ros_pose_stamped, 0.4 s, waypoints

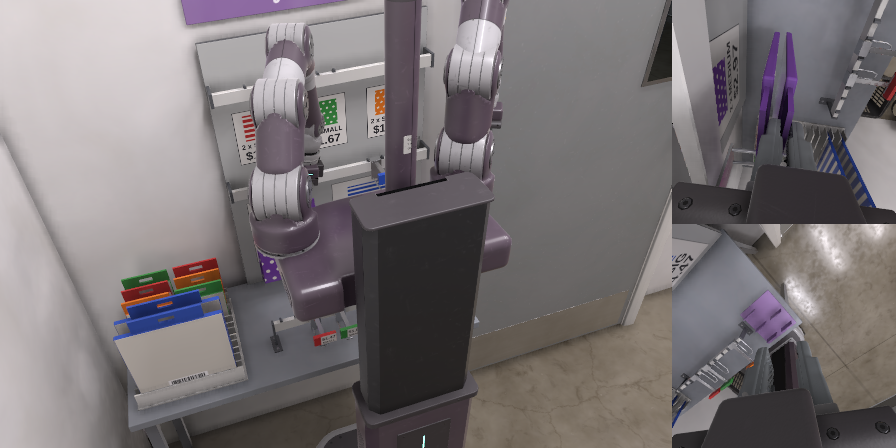R 279 -356 462, 0 0 -100, -49 -87 0, 26. L 403 83 340, -1 18 -98, -100 2 2, 9. Base. Camera -790 313 1184, 77 -20 -61, -30 -95 -6
right_pose: {position: {x: 0.2791, y: -0.3561, z: 0.4617}, orientation: {x: 0.967, y: -0.254, z: -0.001, w: 0.002}}
right_gripper: {position: 0.0256}
left_pose: {position: {x: 0.4032, y: 0.0831, z: 0.3402}, orientation: {x: -0.696, y: 0.712, z: 0.068, w: 0.058}}
left_gripper: {position: 0.0091}
base: {forward: 0.0000, left: 0.0000, turn_left: 0.000}

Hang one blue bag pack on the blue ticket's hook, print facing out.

right_pose: {position: {x: 0.2789, y: -0.3561, z: 0.4618}, orientation: {x: 0.967, y: -0.254, z: 0.000, w: 0.002}}
left_pose: {position: {x: 0.4098, y: 0.0839, z: 0.3592}, orientation: {x: -0.701, y: 0.707, z: 0.065, w: 0.061}}
left_gripper: {position: 0.0095}
base: {forward: -0.0002, left: -0.0001, turn_left: 0.000}
